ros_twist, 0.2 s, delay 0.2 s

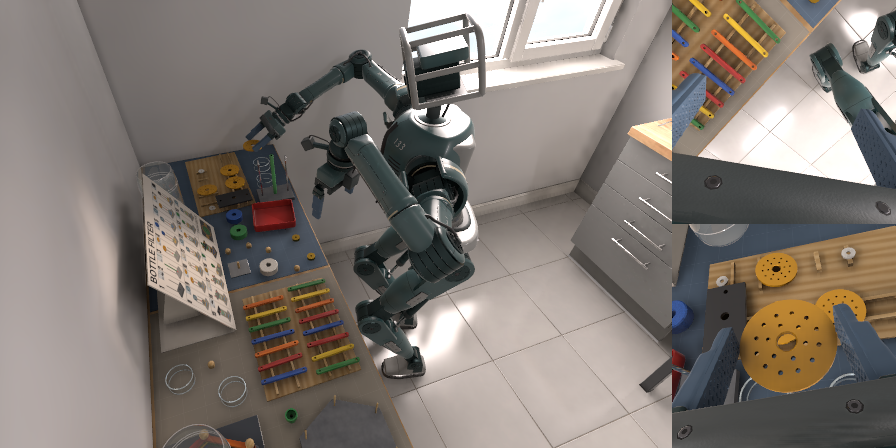R 595 -247 157, 75 35 -56, 43 -90 1, 71. L 302 287 340, 13 -11 -99, -64 -77 0, 110. Base. Camera 307 1041 979, -1 -72 -69, -100 0 2

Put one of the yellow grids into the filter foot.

right_twist: {linear: {x: -0.118, y: 0.082, z: 0.086}, angular: {x: 0.02, y: 0.03, z: 0.64}}
right_gripper: {position: 0.066}
left_twist: {linear: {x: 0.000, y: 0.000, z: 0.000}, angular: {x: 0.00, y: 0.00, z: 0.00}}
left_gripper: {position: 0.110}
cmd_vel: {linear: {x: 0.000, y: 0.000}, angular: {z: 0.00}}
